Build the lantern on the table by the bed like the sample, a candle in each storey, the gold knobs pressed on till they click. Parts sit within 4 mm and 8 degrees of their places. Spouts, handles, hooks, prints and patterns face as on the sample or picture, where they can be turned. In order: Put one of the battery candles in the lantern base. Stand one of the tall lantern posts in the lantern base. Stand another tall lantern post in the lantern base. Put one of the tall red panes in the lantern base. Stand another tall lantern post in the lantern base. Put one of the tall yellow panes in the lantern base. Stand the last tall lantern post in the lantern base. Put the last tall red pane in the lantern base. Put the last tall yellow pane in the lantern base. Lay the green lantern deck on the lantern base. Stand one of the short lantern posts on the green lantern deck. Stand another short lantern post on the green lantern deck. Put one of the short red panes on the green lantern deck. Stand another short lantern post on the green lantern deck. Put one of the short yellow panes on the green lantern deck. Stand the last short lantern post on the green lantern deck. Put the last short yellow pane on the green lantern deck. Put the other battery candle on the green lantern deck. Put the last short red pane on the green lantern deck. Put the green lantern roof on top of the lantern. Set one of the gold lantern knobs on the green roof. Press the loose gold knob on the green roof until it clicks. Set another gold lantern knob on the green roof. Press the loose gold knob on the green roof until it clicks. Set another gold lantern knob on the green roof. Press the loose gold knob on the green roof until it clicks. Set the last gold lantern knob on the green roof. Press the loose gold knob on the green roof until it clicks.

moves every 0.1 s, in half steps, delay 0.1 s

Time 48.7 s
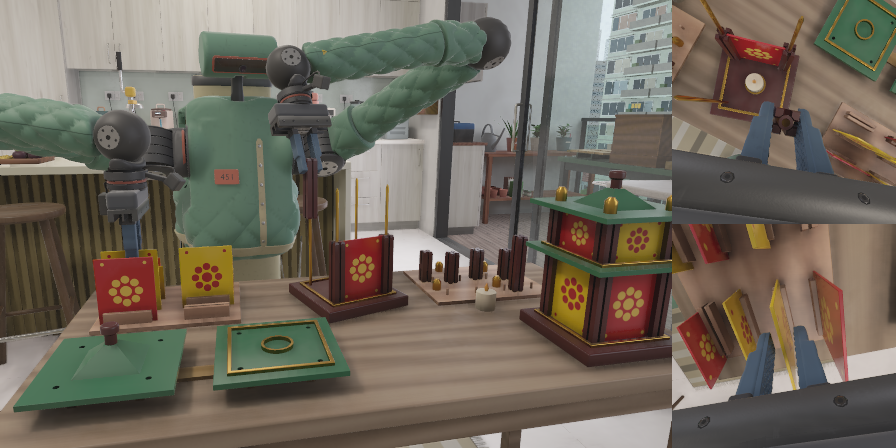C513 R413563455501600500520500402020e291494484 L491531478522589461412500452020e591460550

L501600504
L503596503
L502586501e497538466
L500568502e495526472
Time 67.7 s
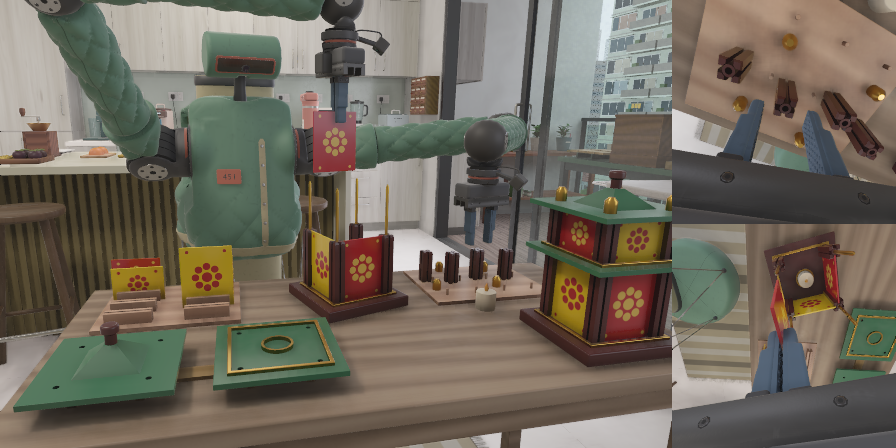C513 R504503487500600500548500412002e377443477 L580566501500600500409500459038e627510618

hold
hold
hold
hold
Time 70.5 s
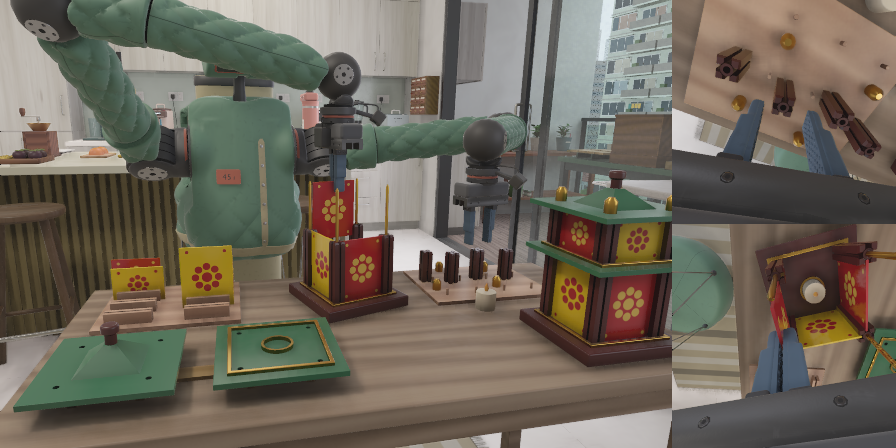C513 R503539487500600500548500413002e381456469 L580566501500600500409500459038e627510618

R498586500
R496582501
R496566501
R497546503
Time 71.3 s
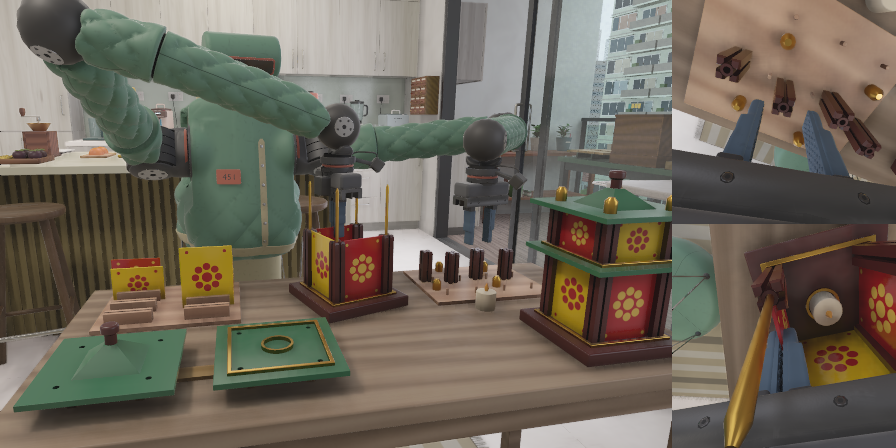C513 R503559487500600500549500413002e385464464 L580566501500600500409500459038e627510618

hold
R496502501500500500518
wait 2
R499502502
hold
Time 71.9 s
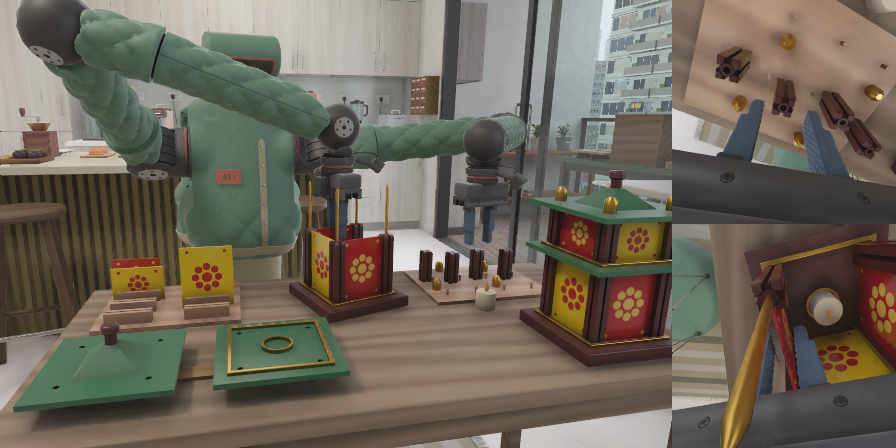C513 R503559487500600500549500413020e385465464 L580566501500600500409500459038e627510618

hold
R498490500
R498472500e504486507
R496452501
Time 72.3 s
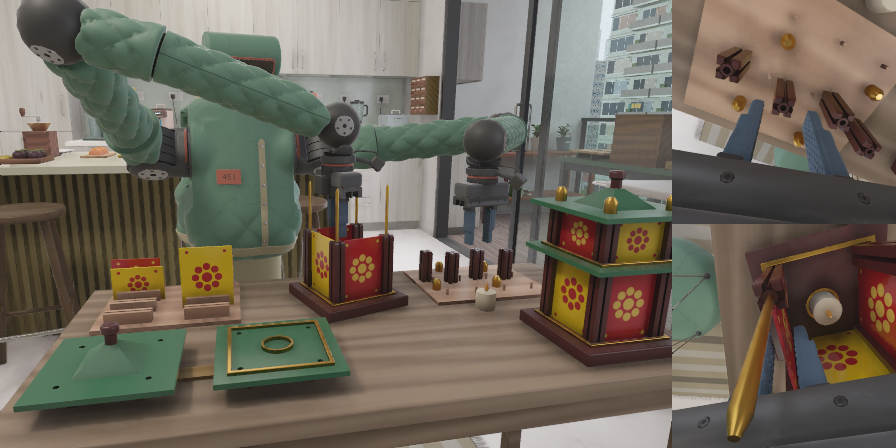C513 R503557487500600500549500413020e385463465 L580566501500600500409500459038e627510618

R496434501
R492418500
R484404496500502500500e478464520
R473402490500504500500
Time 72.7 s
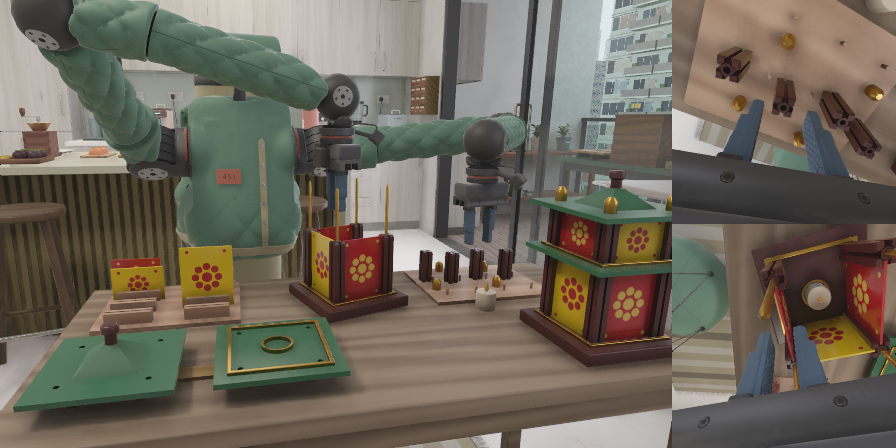C513 R502541486500600500548500412020e380456468 L580566501500600500409500459038e627510618

R459402486500506500500
R438422477500508500500
R421452466500512500500e424488511
R410482461500514500500e418500509
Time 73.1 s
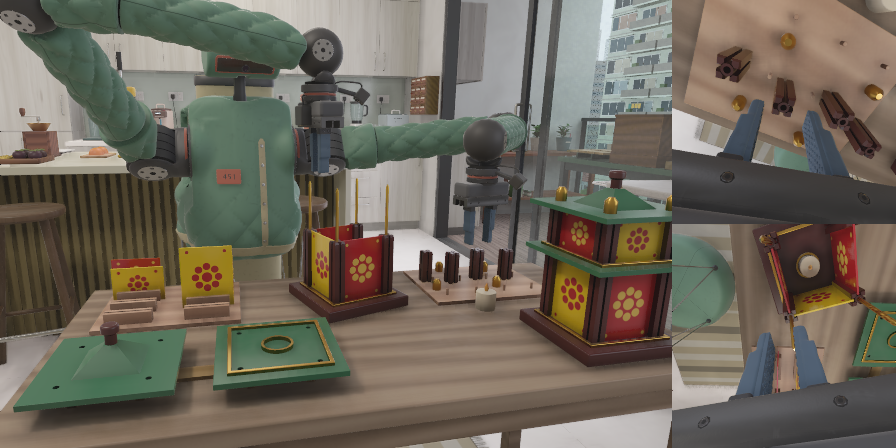C513 R490524481500600500543500410020e365451472 L580566501500600500409500459038e627509618

R403508461500514502500e416514503
R403530461500514502500e417524499
R408542462500514500500e421528499
R410548463500514500500e428532500
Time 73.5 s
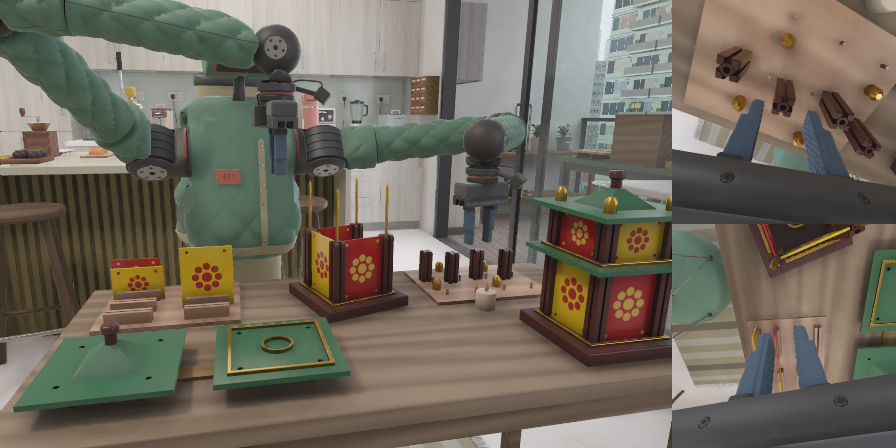C513 R471528473500600500533500406020e346454473 L580566501500600500409500459038e627510618

R410554463500512500500e428536500
R417556467500512500500
R420564469498512500500
R429572471498510500500
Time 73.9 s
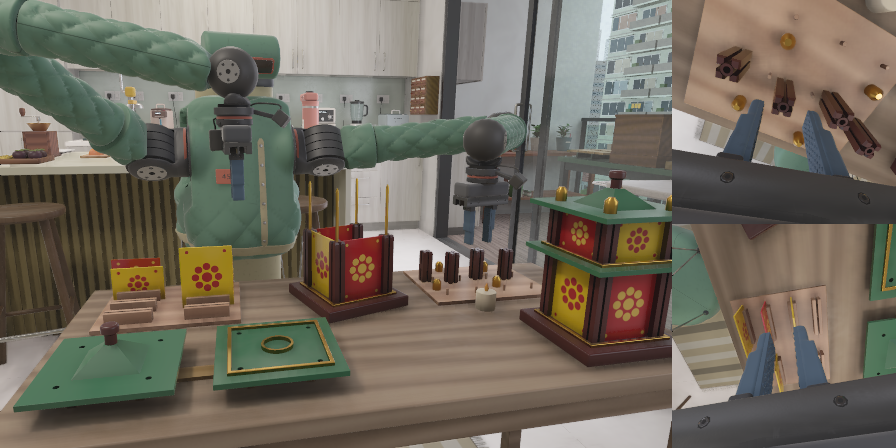C513 R453540465500600500524500403020e329462474 L580566501500600500409500459038e627510618

R445570477500508500500e462540495
R464562487e482528494
R480548493
R491528498
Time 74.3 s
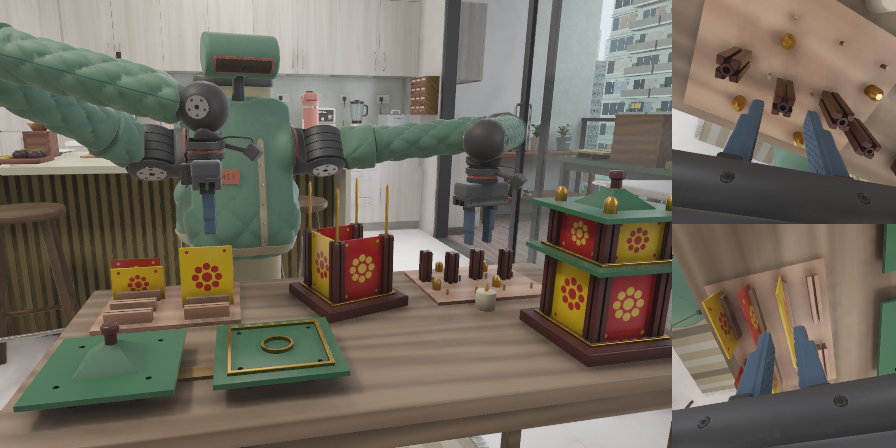C513 R445553462500600500521500402020e322469474 L580566501500600500409500459038e627510618

R496512501500502500500
hold
hold
hold
R499514502
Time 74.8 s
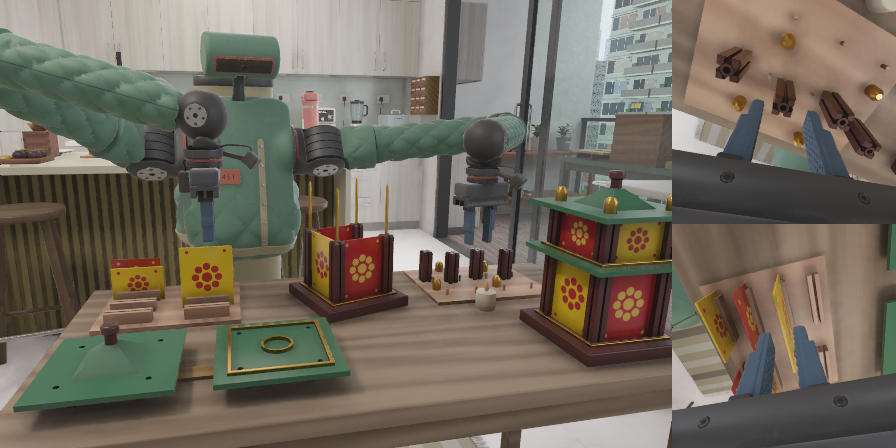C513 R445554462500600500520500402020e322470473 L580566501500600500409500459038e627510618

R499528502
R498536500
R498534500
R499528502
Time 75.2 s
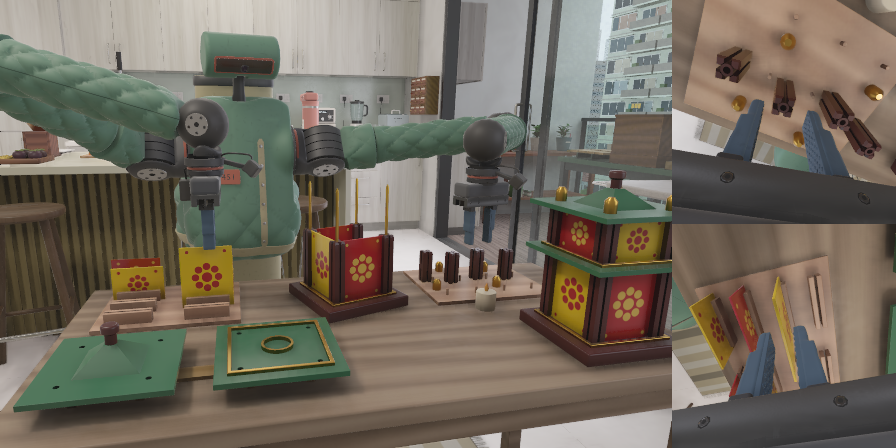C513 R445560462500600500520500402020e323473471 L580566501500600500409500459038e627510618

R499520502
hold
hold
hold
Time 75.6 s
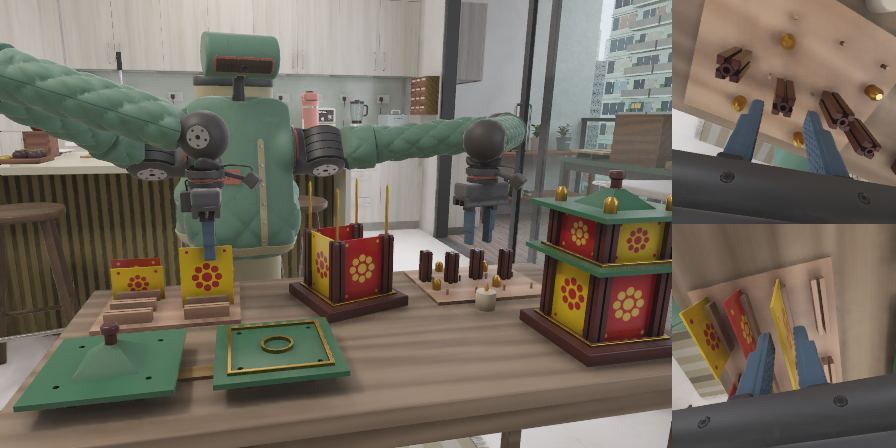C513 R445563462500600500520500402020e323474471 L580566501500600500409500459038e627510618

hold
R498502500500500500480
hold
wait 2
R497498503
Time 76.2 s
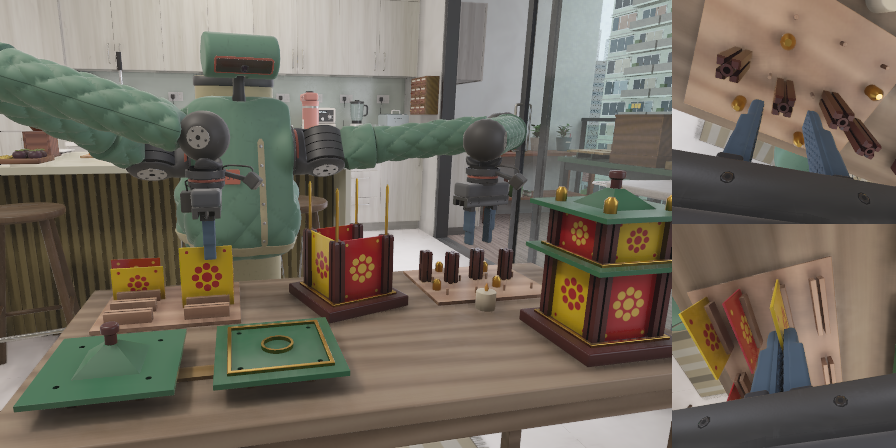C513 R445563462500600500520500402002e324474471 L580566501500600500409500459038e627510618

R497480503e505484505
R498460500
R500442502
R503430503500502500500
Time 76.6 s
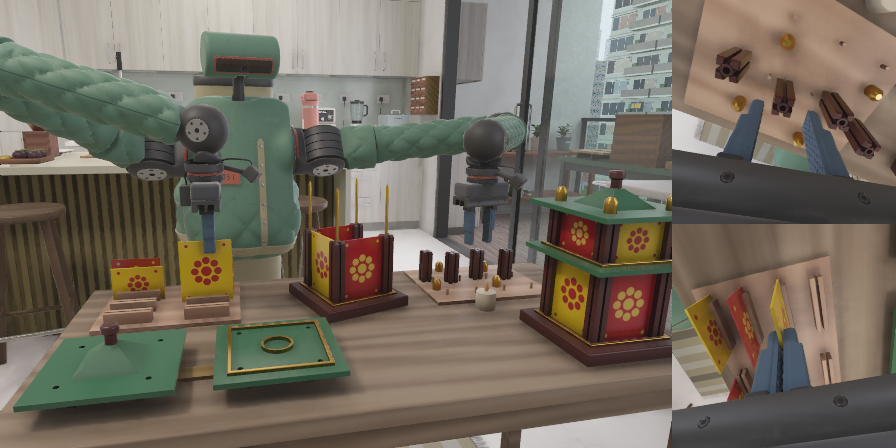C513 R445557462500600500520500402003e323470473 L580566501500600500409500459038e627510618

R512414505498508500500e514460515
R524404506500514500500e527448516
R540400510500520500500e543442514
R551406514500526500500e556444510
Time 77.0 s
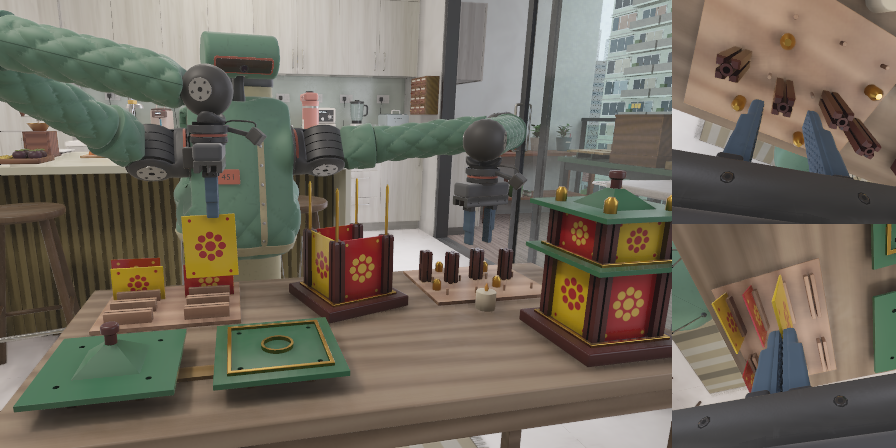C513 R449539463500600500513500401002e326460477 L580566501500600500409500459038e627510618

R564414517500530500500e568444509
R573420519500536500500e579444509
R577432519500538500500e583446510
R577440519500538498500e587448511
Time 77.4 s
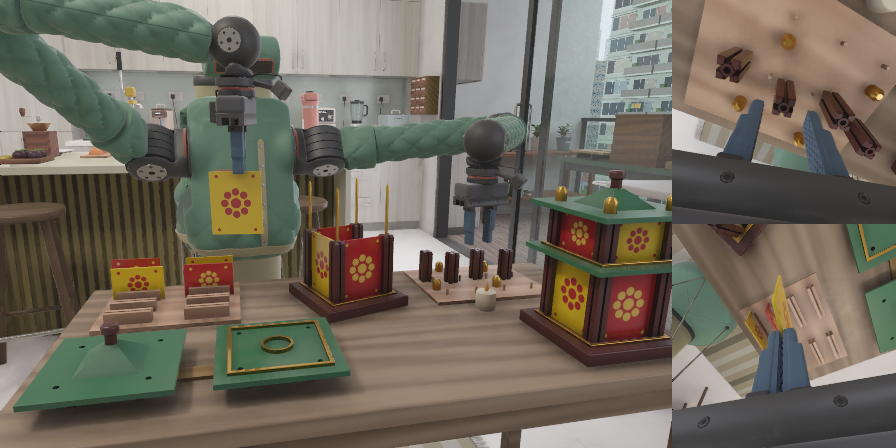C513 R463521466499600500489500401002e341448479 L580566501500600500409500459038e627510618

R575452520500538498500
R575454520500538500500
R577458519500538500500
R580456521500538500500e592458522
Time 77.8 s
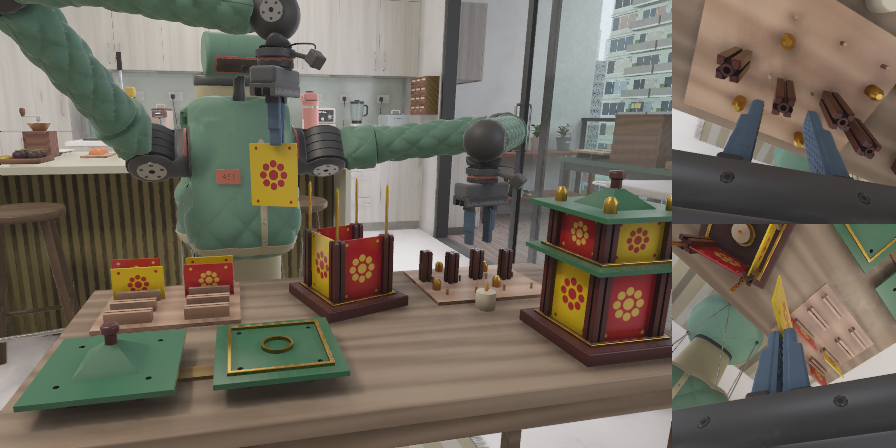C513 R480510470499600501462500407002e357438483 L580566501500600500409500459038e627510618

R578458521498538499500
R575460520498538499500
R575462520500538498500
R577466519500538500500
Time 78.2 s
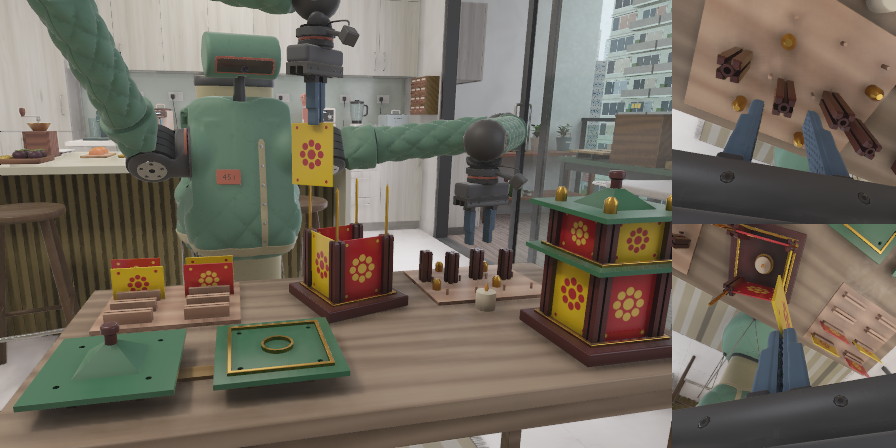C513 R497501474500600500438500422002e374430489 L580566501500600500409500459038e627510618

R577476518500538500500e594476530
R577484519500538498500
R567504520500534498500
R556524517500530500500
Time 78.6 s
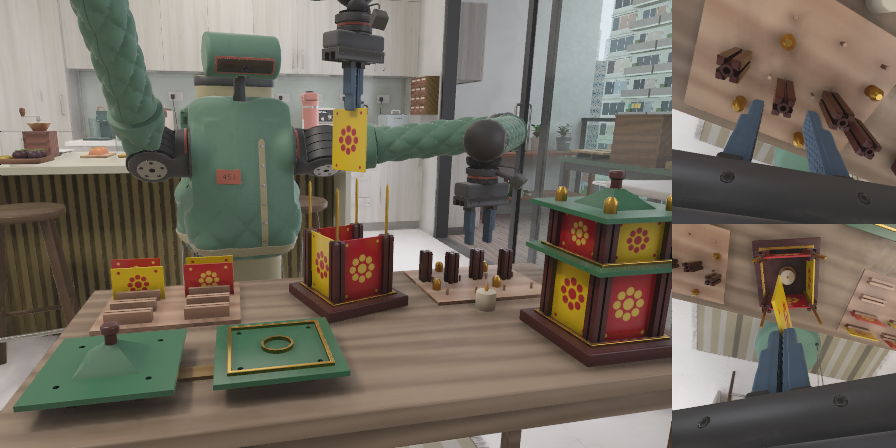C513 R514496477500600500419500442002e390425495 L580566501500600500409500459038e627510618

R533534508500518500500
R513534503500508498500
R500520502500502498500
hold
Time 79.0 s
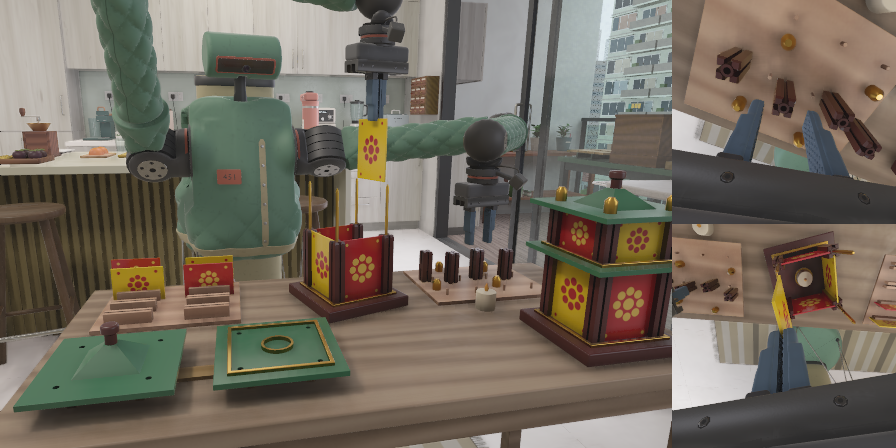C513 R521503479500600500413500451002e396426495 L580566501500600500409500459038e627510618

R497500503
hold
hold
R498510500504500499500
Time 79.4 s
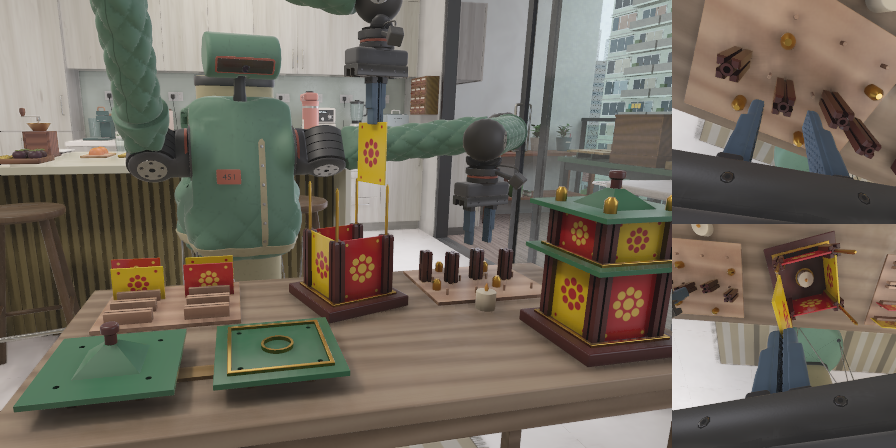C513 R521503479500600500413500451002e396426495 L580566501500600500409500459038e627510618

R498524500508500498500
R498544499508500500500
R500562498e528528479
R500568500505500503500e530528480
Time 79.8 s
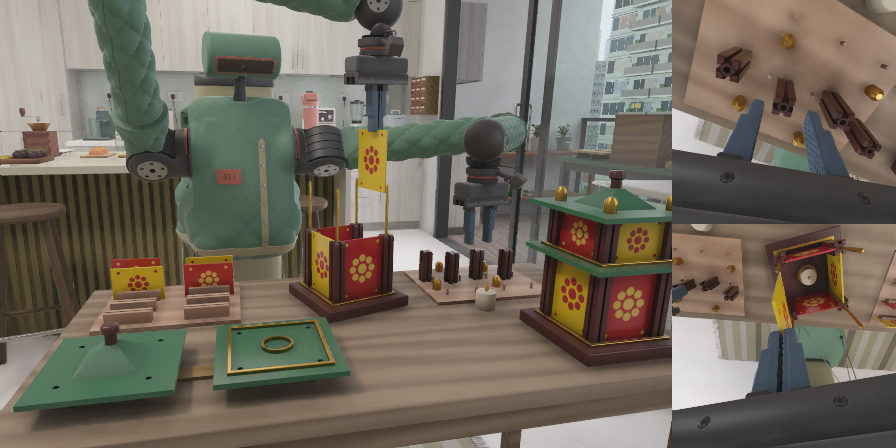C513 R521510478500600505413502452002e397430491 L580566501500600500409500459038e627510618

R499564502
R496550501
R496536501
R496516501
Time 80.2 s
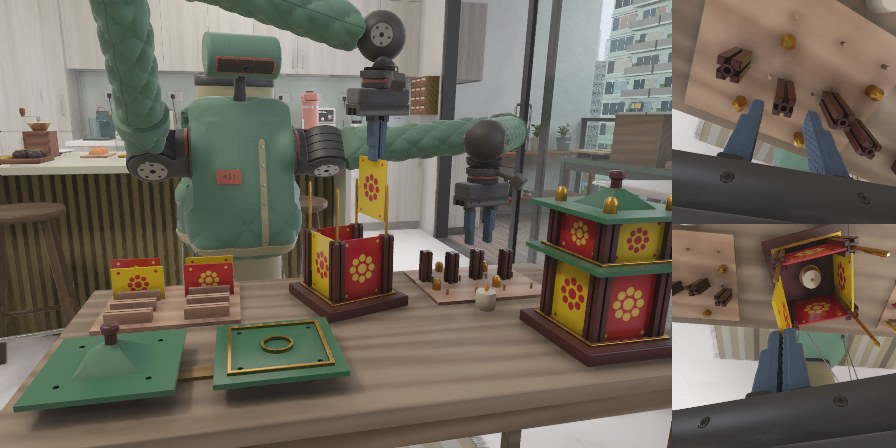C513 R521522478499600507413502452002e399434488 L580566501500600500409500459038e627510618

hold
hold
R498500500
hold
hold
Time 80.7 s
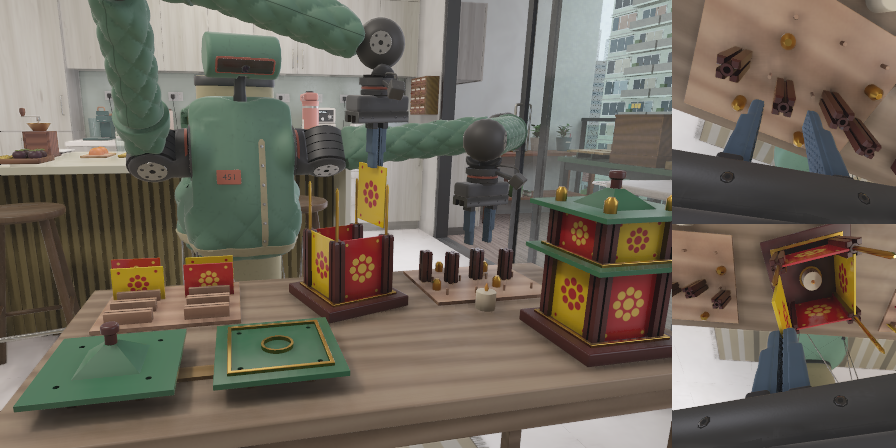C513 R521523478499600507413502452002e400434488 L580566501500600500409500459038e627510618

R496506501
R498510500
R498514500
R499516502
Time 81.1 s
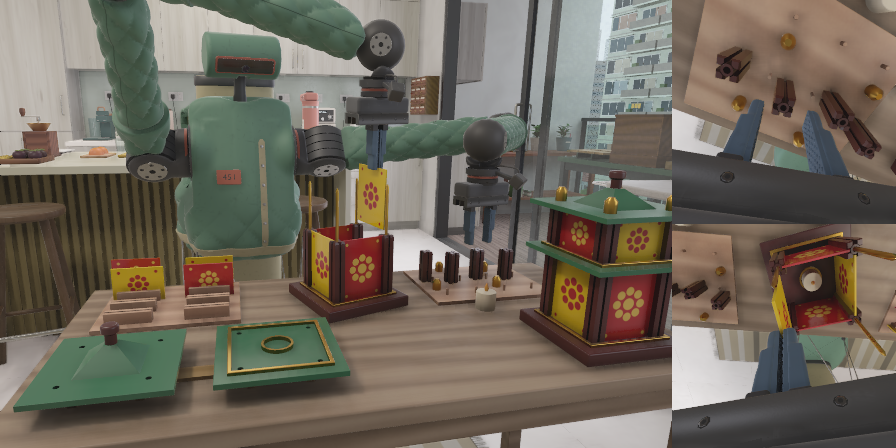C513 R521524478499600507413502452002e400435487 L580566501500600500409500459038e627510618

R498512500
R498506500498500499500
R498504500
R497508503496500499500
